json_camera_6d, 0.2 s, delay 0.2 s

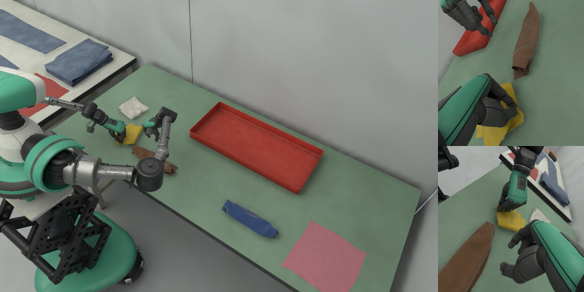R -314 -40 1568, -2 65 76, -83 -43 35, 17, tips 15 25 124, 15 70 126, 6 43 74, -10 40 66, -21 39 60. L -494 -25 1659, -3 66 75, -100 1 -5, 0, tips 13 -43 124, 17 -54 126, 6 -45 63, -10 -43 56, -22 -42 51. Base. Camera 1274, 3 -65 -76
{"right": {"position": [-0.314, -0.040, 1.568], "rotation": [-0.554, 0.624, -0.550, -0.832, -0.431, 0.349], "gripper": 0.017, "thumb": [0.015, 0.025, 0.124], "index": [0.015, 0.070, 0.126], "middle": [0.006, 0.043, 0.074], "ring": [-0.010, 0.040, 0.066], "little": [-0.021, 0.039, 0.060]}, "left": {"position": [-0.494, -0.025, 1.659], "rotation": [0.043, 0.750, -0.660, -0.999, 0.011, -0.052], "gripper": 0.000, "thumb": [0.013, -0.043, 0.124], "index": [0.017, -0.054, 0.126], "middle": [0.006, -0.045, 0.063], "ring": [-0.010, -0.043, 0.056], "little": [-0.022, -0.042, 0.051]}, "base": [0.000, 0.000, 0.000]}

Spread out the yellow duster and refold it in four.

{"right": {"position": [-0.314, -0.040, 1.567], "rotation": [-0.554, 0.625, -0.550, -0.832, -0.431, 0.349], "gripper": 0.017, "thumb": [0.015, 0.024, 0.125], "index": [0.015, 0.070, 0.126], "middle": [0.006, 0.043, 0.074], "ring": [-0.010, 0.040, 0.066], "little": [-0.021, 0.040, 0.059]}, "left": {"position": [-0.481, -0.056, 1.627], "rotation": [-0.028, 0.748, -0.663, -1.000, -0.021, 0.018], "gripper": 0.000, "thumb": [0.020, -0.079, 0.102], "index": [0.025, -0.013, 0.101], "middle": [0.007, -0.045, 0.063], "ring": [-0.010, -0.043, 0.056], "little": [-0.021, -0.042, 0.051]}, "base": [0.000, 0.000, 0.000]}
